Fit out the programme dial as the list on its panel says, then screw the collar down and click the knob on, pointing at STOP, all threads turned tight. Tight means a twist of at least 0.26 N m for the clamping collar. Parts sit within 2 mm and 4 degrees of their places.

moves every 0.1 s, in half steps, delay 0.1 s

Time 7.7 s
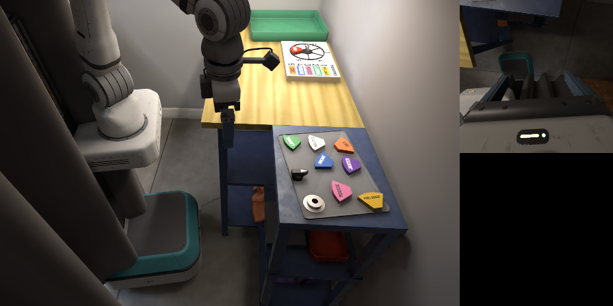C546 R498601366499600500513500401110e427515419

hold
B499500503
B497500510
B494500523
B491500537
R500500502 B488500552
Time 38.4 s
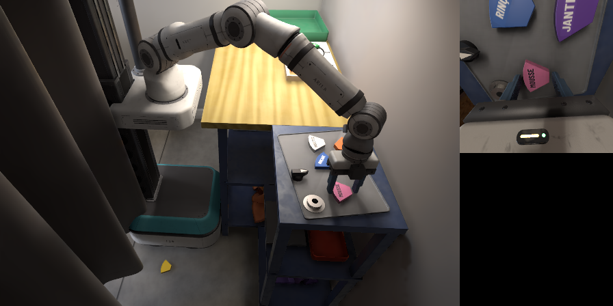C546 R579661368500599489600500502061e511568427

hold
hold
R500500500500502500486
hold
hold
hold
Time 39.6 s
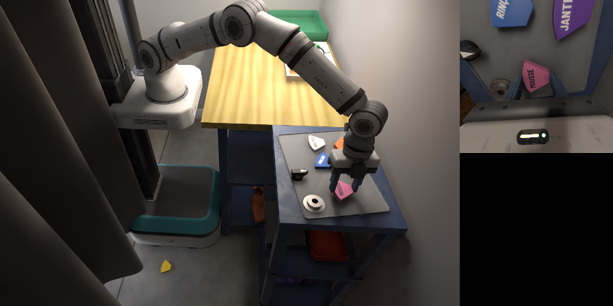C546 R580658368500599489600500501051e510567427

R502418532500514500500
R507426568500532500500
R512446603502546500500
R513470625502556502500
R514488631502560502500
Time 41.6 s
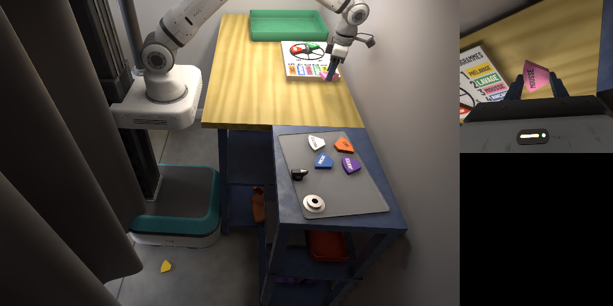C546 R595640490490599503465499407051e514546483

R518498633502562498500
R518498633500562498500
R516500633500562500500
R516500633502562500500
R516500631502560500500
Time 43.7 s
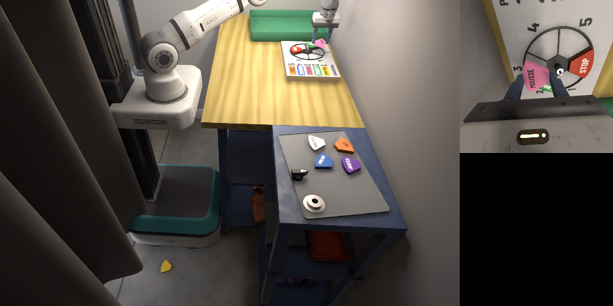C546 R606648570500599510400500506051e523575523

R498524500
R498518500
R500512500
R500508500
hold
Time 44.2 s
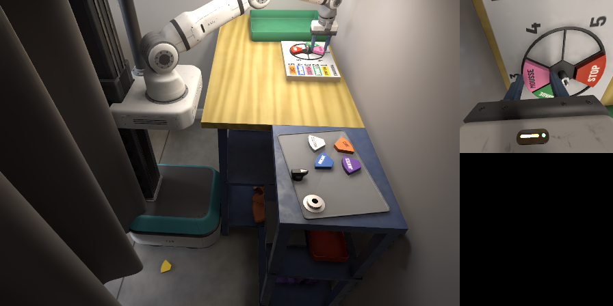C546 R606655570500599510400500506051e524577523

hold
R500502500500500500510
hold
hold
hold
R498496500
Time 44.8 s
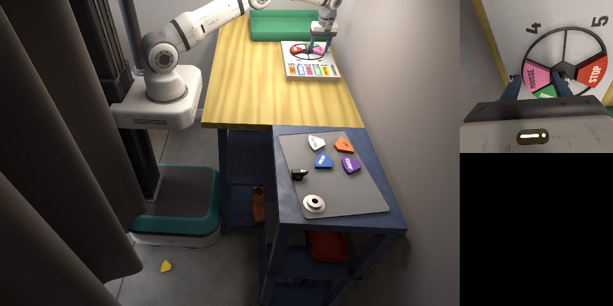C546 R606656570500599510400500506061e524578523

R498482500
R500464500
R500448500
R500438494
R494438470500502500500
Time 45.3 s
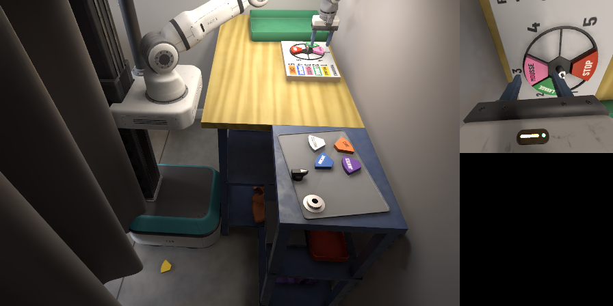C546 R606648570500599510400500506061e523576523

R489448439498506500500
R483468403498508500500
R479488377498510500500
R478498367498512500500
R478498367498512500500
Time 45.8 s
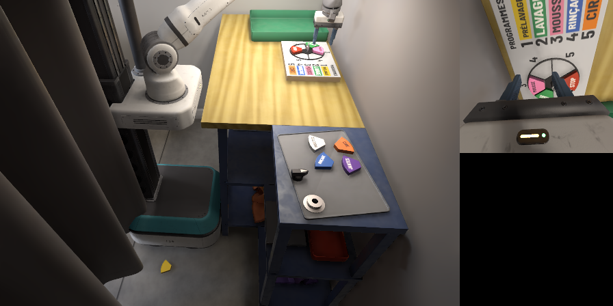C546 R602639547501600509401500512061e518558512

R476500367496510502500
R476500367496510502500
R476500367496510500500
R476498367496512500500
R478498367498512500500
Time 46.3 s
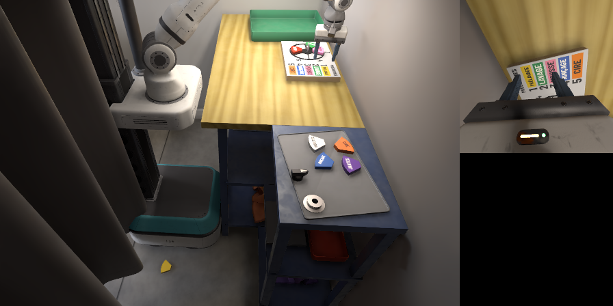C546 R595639512502600507402500522061e511543495

R478500367498510500500
R476500367496510502500
R476500367496512502500
R478500367496512500500
R476500367496510500500
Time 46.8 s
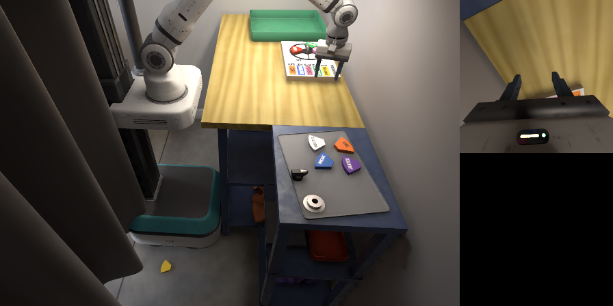C546 R589639477501600505405500532061e506537480

R476498369496510502500
R476500369498512502500
R478500367498512500500
R476500367496510500500
R476500367496510502500
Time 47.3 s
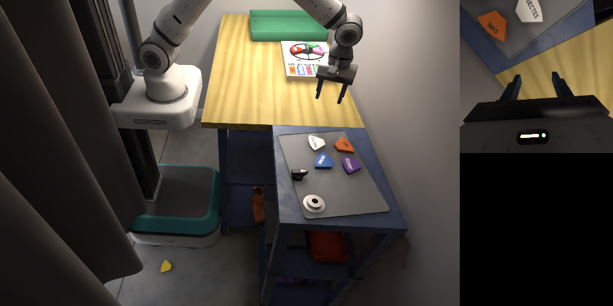C546 R582639442501600503409500542061e502536465

R476506369496512502500
R476516369496512500500
R478526373496510500500
R480544387498508502500
R483556405498508502500
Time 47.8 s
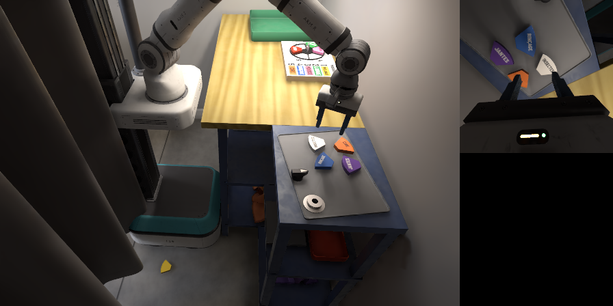C546 R576643408500600501414500550061e502541449

R489552435498506500500
R493540462
R497522484
R500508496
hold
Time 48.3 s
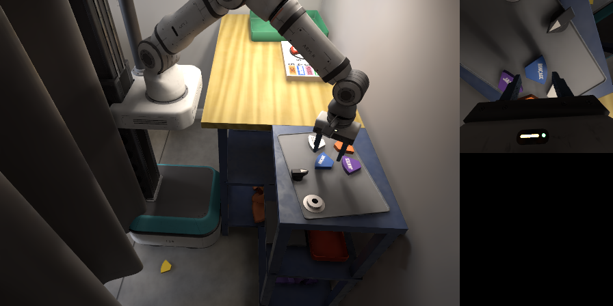C546 R574653396500600500415500553061e505549439

hold
hold
hold
R500520500
R500538500
R500540500
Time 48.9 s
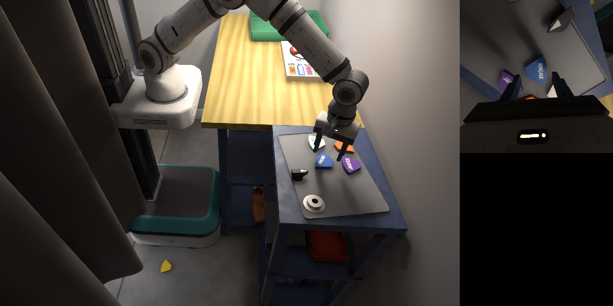C546 R574655396500600500415500553061e505550439

R500526500
R500514500
R500510500
hold
hold
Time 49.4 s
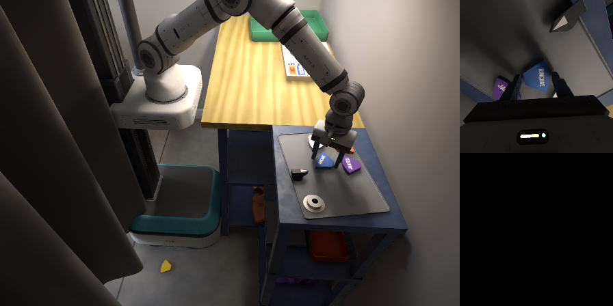C546 R574661396500600500415500553061e507553438

hold
hold
R500500500500500500486
hold
hold
hold
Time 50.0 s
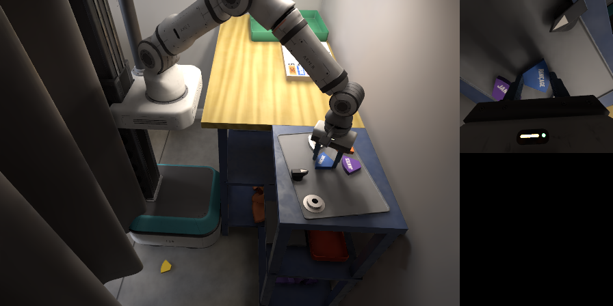C546 R574662396500600500415500553051e508553438

R498496500
R498476500500500500495
R500450502
R501428512500494500500
R504418530500486500500
R509426564500472500500
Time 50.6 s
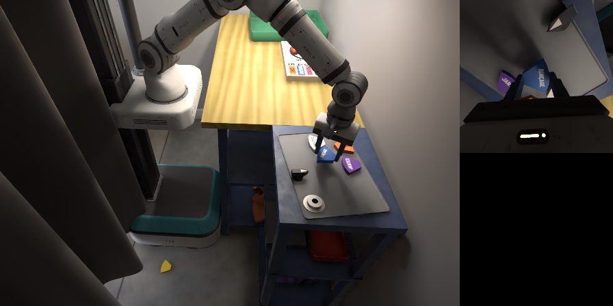C546 R574653397500600500414500552051e505549440

R513444595500458500500
R517470617500448500500
R517488623500444500500
R517498625500442502500
R517500625500442502500
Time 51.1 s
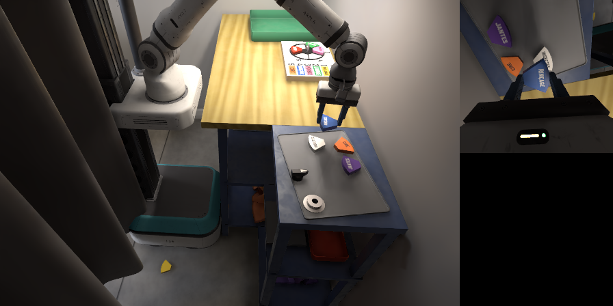C546 R578641421500600499401500516051e502539454

R519500625502444500500
R517500625502444500500
R517500625502444500500
R517500625500442500500
R517498625500442500500
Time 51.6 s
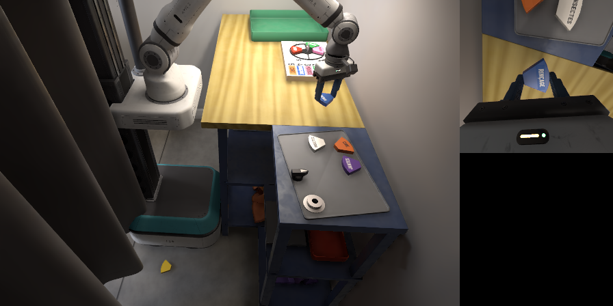C546 R583641454500600500407500464051e503536469

R517498625502444500500
R517500625502444500500
R517500625500444500500
R519500625500444500500
R517500625502444500500
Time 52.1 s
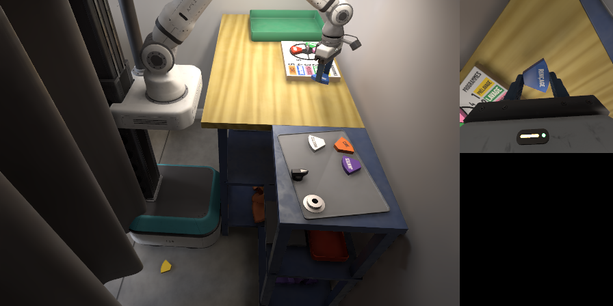C546 R588641487500600499438499422051e506538484

R517500625502442500500
R517498625500442500500
R519498625500444500500
R517500625502444500500
R517502625502444500500
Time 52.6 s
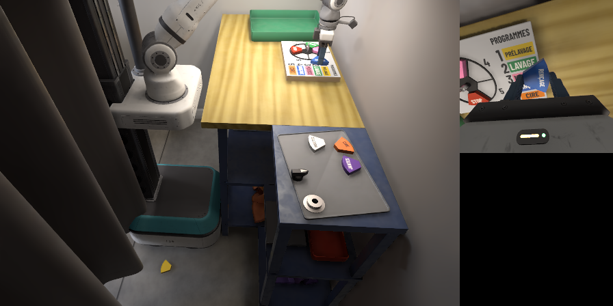C546 R593641521500600499486499401051e510544500

R517502623500444500500
R517504617500446500500
R514508605502452498500
R510510579502464498500
R508510552500476500500
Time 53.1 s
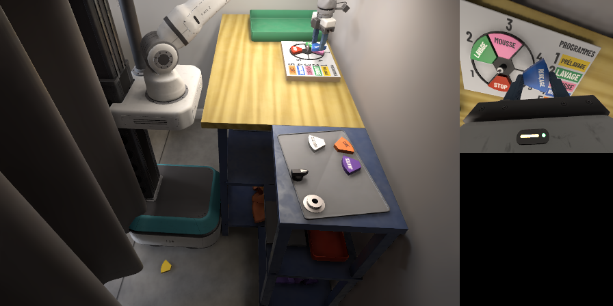C546 R598642552500600500535500406051e516557515

R504506526500488500500
hold
hold
hold
hold
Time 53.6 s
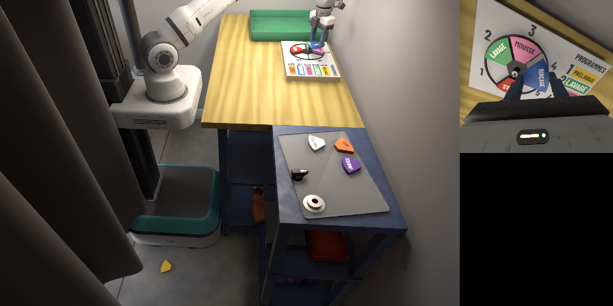C546 R598643559500600500545500411051e517562519

hold
R500498498
hold
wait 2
R500522500
R500544498
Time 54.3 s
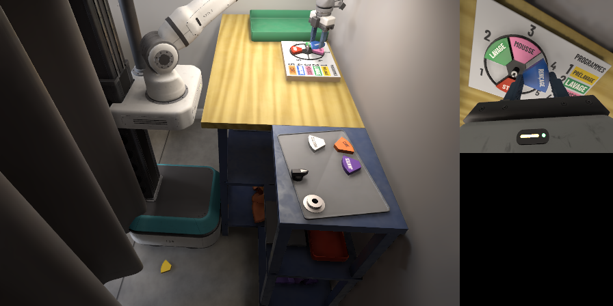C546 R599643559500600500545500411051e517562519

R500550498
R500538500
R500526500
R500518500
R498512500
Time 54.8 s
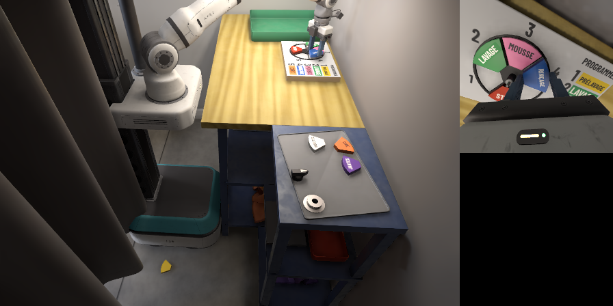C546 R599653559500600500545500411051e519565520

R498508500
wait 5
R500502500
hold
hold
R500502500500500500510
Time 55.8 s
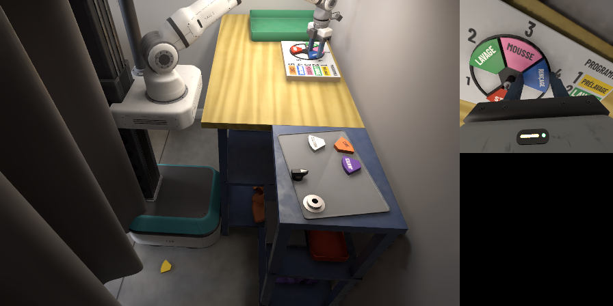C546 R599655559500600500545500411051e519566520

hold
hold
hold
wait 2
R500490500
R500474500
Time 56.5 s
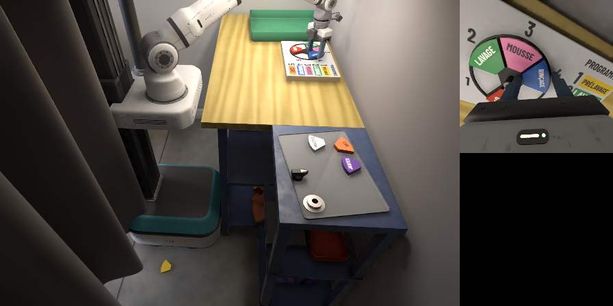C546 R599656559500600500545500411061e520566520

R500456500
R498442500
R499438486500496500500
R497442464500490500500
R499458434500484500500
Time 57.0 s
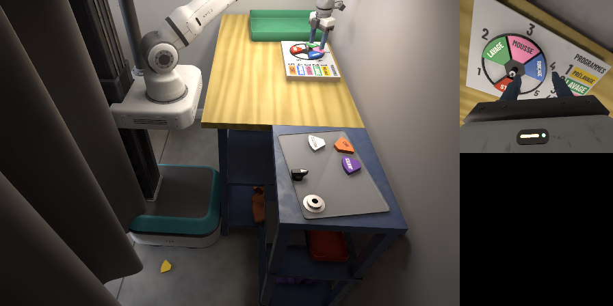C546 R598643557500600500547500412061e517562519

R497478408500476500500
R496494394500470500500
R496500388500470500500
R496500388498470500500
R498500388498470500500
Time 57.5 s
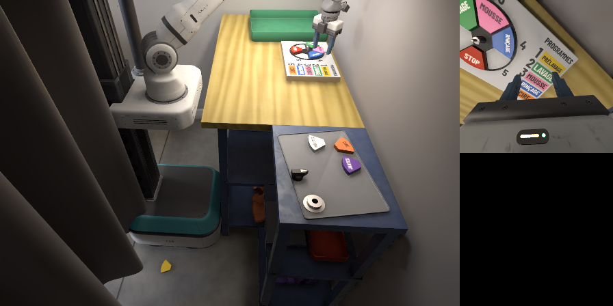C546 R597639531500600500566500425061e514550506

R498498388500470500500
R496500388500470500500
R496498388498470500500
R496500390498468500500
R498500390498468500500
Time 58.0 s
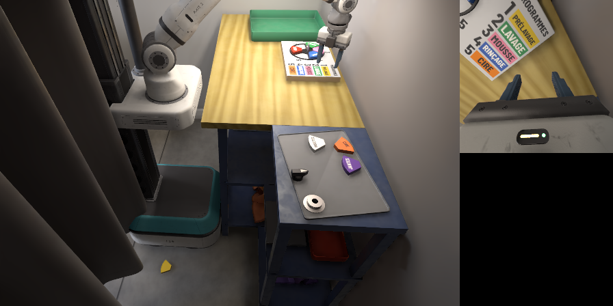C546 R596639502500600500584500446061e511544492

R496500388500470500500
R496498388500470500500
R496498388498470500500
R498500390498470500500
R498500390500470500500
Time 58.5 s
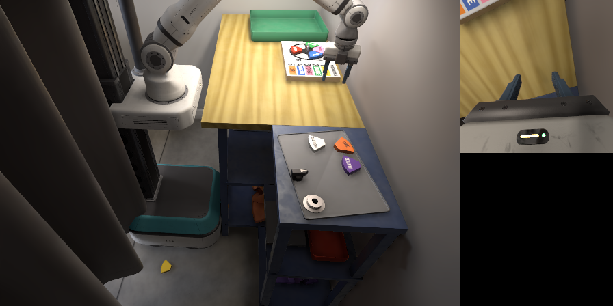C546 R595639472500600500596500472061e510542478

R498500388500470500500
R496500388498470500500
R496502388498470500500
R496506390500470500500
R496516390500470500500
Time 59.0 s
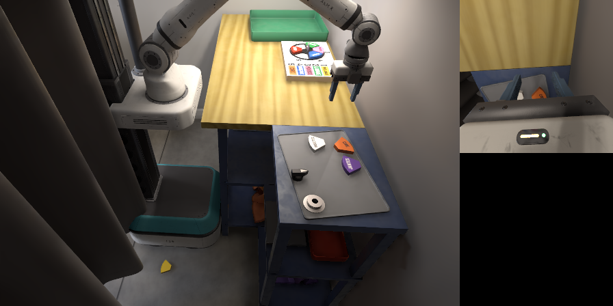C546 R594639443500600500600500499061e511544465

R498526392498470500500
R499538402498472500500
R498550416500476500500
R497550436500482498500
R499542458498490498500
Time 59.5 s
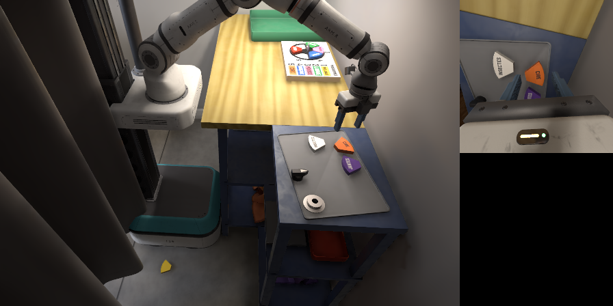C546 R593649417499600501597501524061e514552451

R499526480498494500500
R500512494
hold
hold
hold
hold
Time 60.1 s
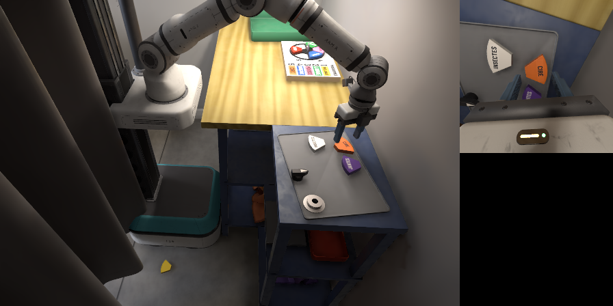C546 R593653413499600500596501528061e516556448

hold
hold
R498498502
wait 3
R500520500
R500538500
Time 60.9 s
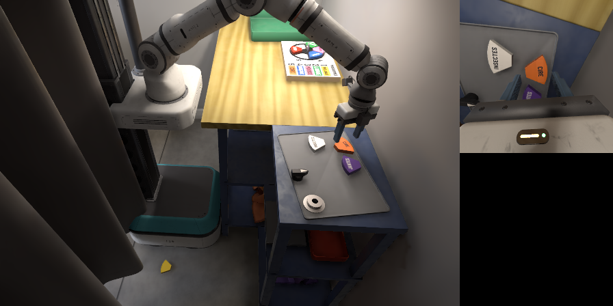C546 R593653414500600500596500528061e515556448

R500540498
R500528500
R500516500
R500510500
hold
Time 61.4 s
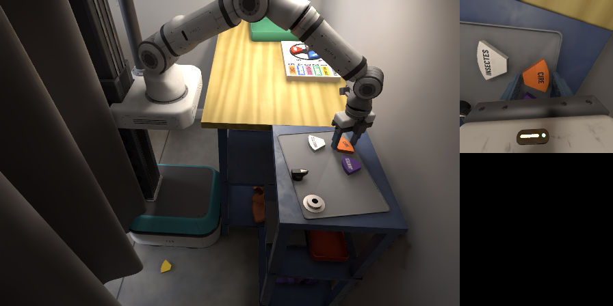C546 R593661413499600500596501528061e518560447

hold
hold
R500500500500500500486
hold
hold
hold
